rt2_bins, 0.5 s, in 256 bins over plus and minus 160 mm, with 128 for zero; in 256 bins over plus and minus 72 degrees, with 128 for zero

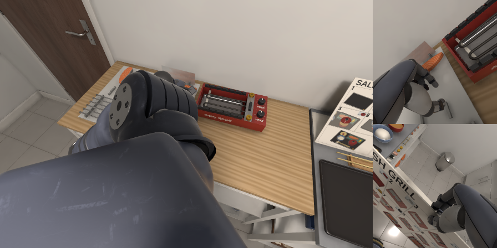R 416 -376 383, -16 14 -98, 73 -65 -21, 0, tips 15 39 124, 20 53 125, 4 50 126, -13 46 121, -27 50 109. L 200 585 113, 1 2 -100, -59 -81 -2, 16, tips 15 -22 124, 15 -64 126, 6 -44 74, -10 -41 66, -21 -40 59. Base. Head 73 56. Camera 72 67 695, 17 53 -83, 95 -30 0

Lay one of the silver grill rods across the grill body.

0 128 128 128 128 128 128 255 128 128 128 128 128 128 128 128 128 128 128 128 128 128 128 43 177 119 128 128 128 244 128 123 128 128 132 127 128 128 128 128 128 128 128 129 128 128 128 128 128 128
